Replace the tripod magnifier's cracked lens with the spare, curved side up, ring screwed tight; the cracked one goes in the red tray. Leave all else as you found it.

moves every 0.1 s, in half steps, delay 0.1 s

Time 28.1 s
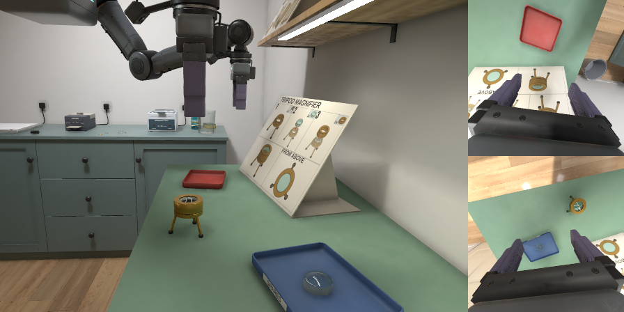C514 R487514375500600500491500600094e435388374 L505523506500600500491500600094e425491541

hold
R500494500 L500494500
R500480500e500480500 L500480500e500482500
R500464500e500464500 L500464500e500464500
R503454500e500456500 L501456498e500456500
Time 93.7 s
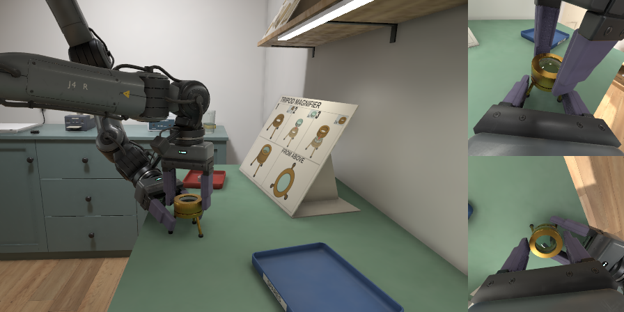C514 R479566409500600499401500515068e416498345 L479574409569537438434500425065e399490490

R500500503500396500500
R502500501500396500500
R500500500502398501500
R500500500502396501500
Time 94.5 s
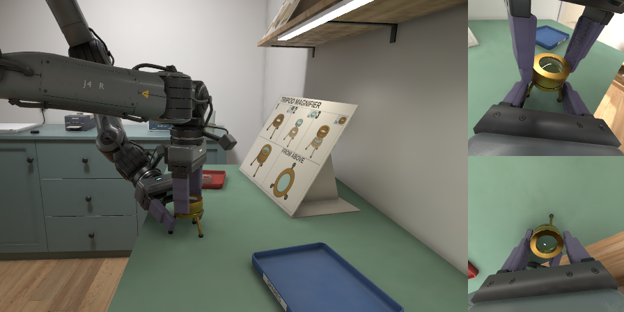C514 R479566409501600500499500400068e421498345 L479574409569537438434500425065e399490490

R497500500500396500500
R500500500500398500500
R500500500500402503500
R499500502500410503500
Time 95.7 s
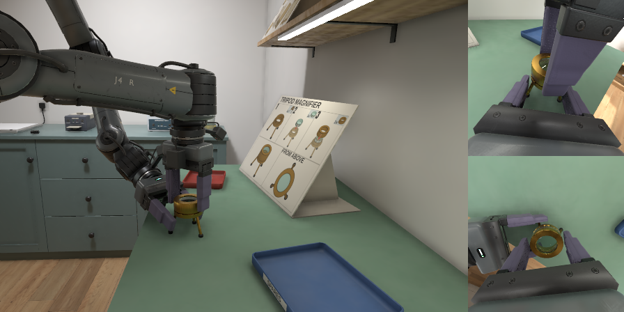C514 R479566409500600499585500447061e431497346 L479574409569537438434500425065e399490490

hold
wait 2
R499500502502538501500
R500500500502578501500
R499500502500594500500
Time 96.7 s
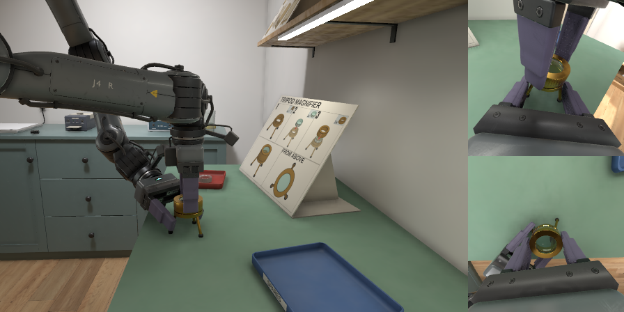C514 R479566409500600500506500400059e422498345 L479574409569537438434500425065e399490490

R499500502500602500500
R499500502500602500500
R499500502500600500500
R499500502500600500500 L500506500
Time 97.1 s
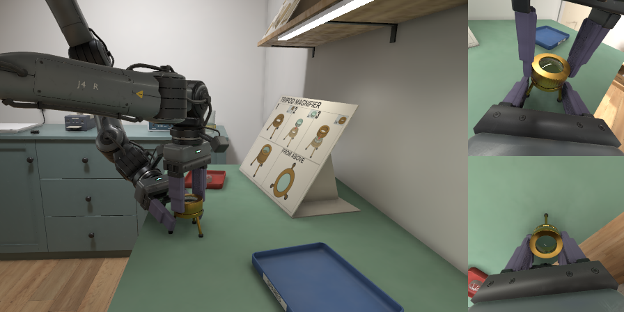C514 R479566409500600500434500425059e418498344 L479574409569537438434500425065e399490490

R499500502500600500500 L500508500
R499500502502600501500
R499500502502600501500
R499500502500600500500
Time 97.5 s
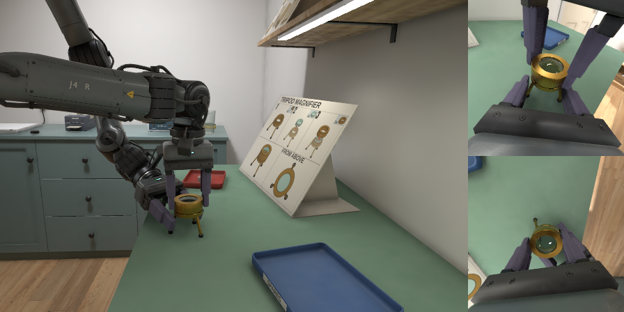C514 R479566409500600500402500482059e416498345 L479574409570537438434500425065e399490490

R499500502500600500500
R499500502500600500500e498498519
R500500503500600500500
R500500503500600500500
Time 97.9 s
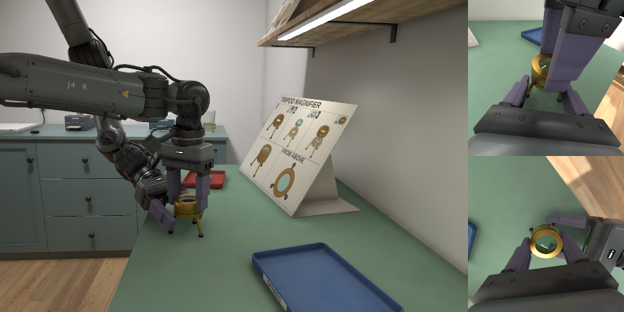C514 R479566409500600500423500564059e416498348 L479574409570537438434500425065e399490489

R500500503500600500500
R500500503500600500500
R500500503500598500500
R500500503500586500500
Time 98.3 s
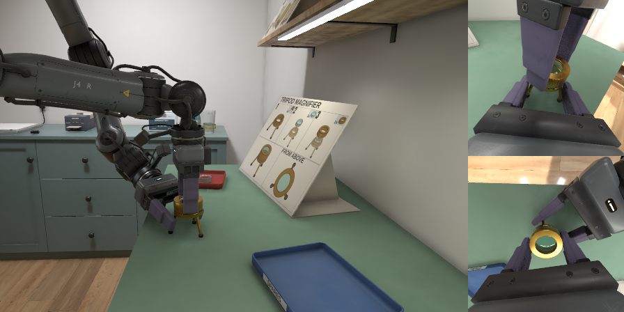C514 R479566409500600500489500599059e416497353 L479574409570537438434500425065e399490489

R502500501500574500500
R502500501500560500500
R502500501500548500500
R500500500500538500500
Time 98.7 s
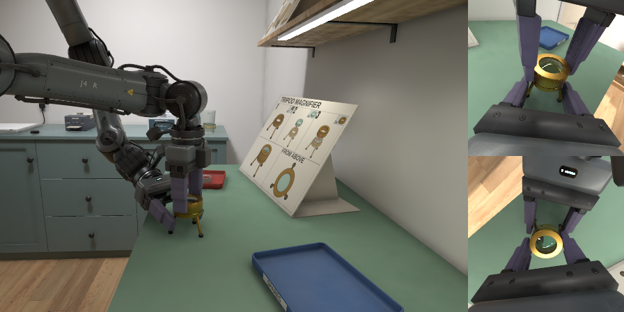C514 R479566409500600500540500592059e416497357 L479574409569537438434500425065e399490489

R500500500500530500500
R502500501500518500500
hold
hold
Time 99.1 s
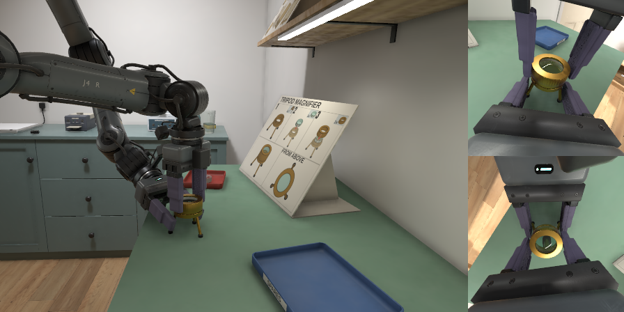C514 R479566409500600500555500584059e416497359 L479574409569537438433500426065e399490489

R500500500500510500500
R500500500500516500500
R500500500500516500500
R500500500500512500500
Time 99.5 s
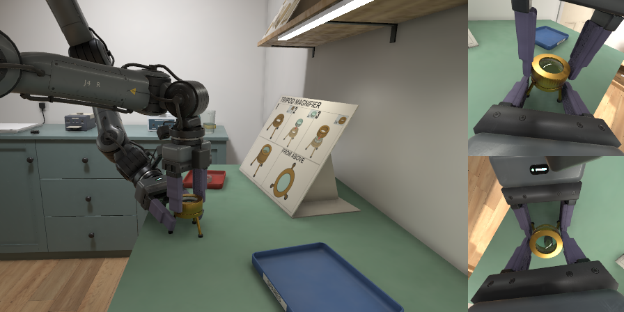C514 R479566409500600500559500581059e415497360 L479574409569537438433500426065e399490489

hold
hold
L499504502
R500500500500502500527 L499502502502498501525
L499500502
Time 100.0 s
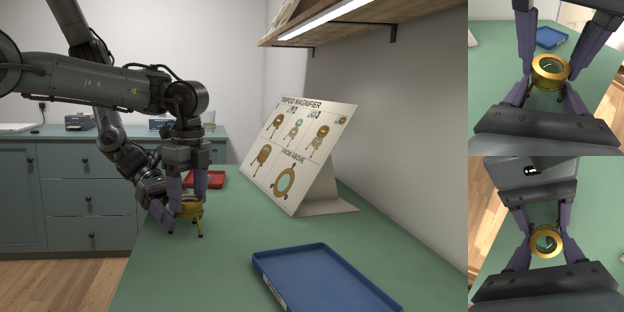C514 R479566409500600500563500578058e415497361 L479574409569537438433500426065e399490490

hold
hold
hold
hold
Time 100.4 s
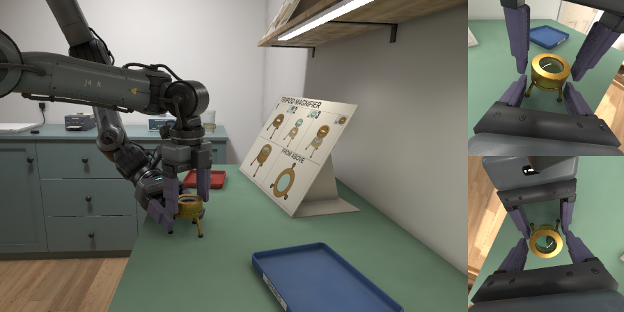C514 R479566409500600500563500577082e415497361 L479574409569538438433500425081e399490490

R502498501 L500498500
R502484501 L491488508
R503464500e541506448 L478474521
R509440495e567506416 L464454532
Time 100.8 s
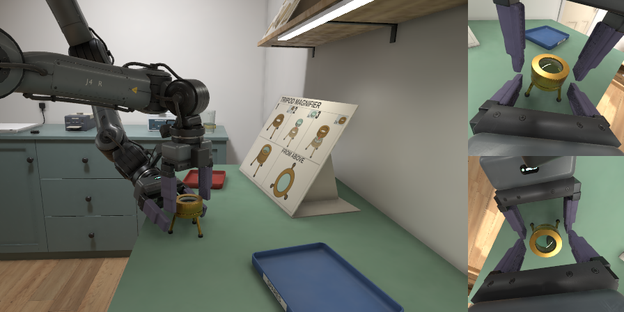C514 R479564409500600500564500577085e417497359 L478573409569538439434500425090e398489492

R515424484e575498409 L456436539
R524422476 L455428541
R530428473 L457430537
R526446477 L468446528
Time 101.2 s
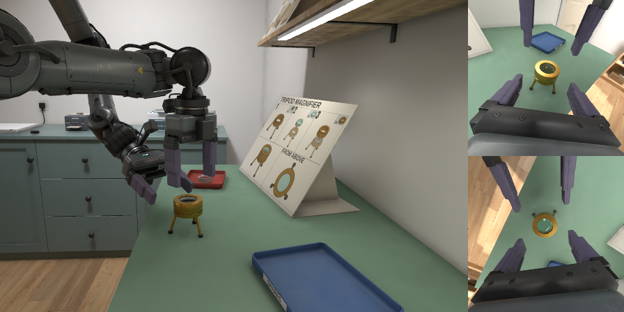C514 R483547405500600500564500577085e436496339 L467558419569538439434500425090e389480512

R515468484 L482464516
R506486492 L491482508
hold
hold
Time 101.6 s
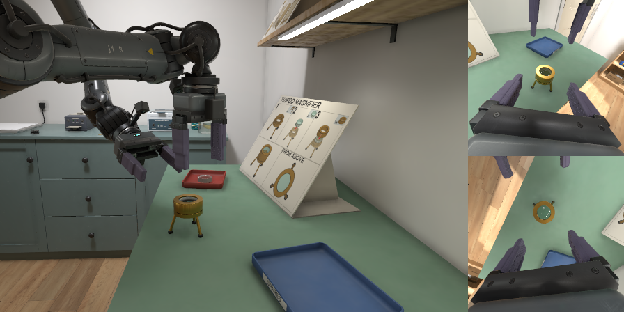C514 R486541402500600500564500577085e439494336 L464551422569538439434500425090e387477517

hold
hold
hold
hold
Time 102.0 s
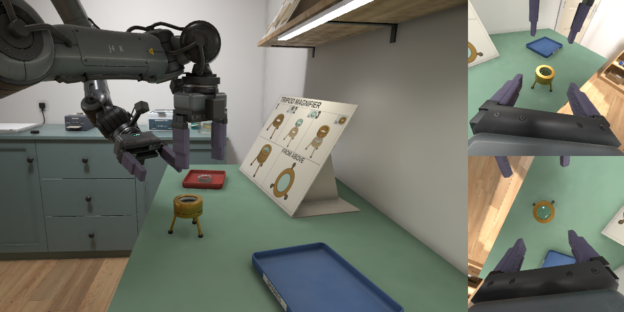C514 R486541402500600500564500577085e439494336 L464551422569538439434500425090e387478516

hold
hold
hold
hold
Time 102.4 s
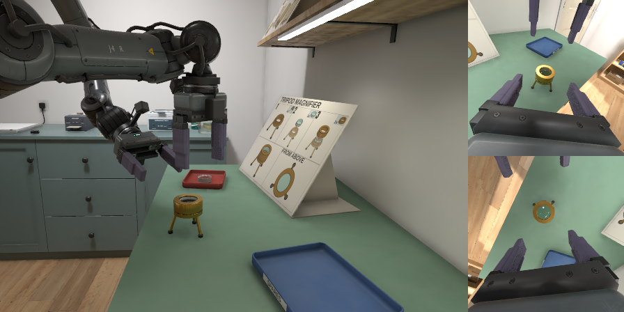C514 R486541402500600500564500577085e439494336 L464551422569538439434500425090e387478516

done
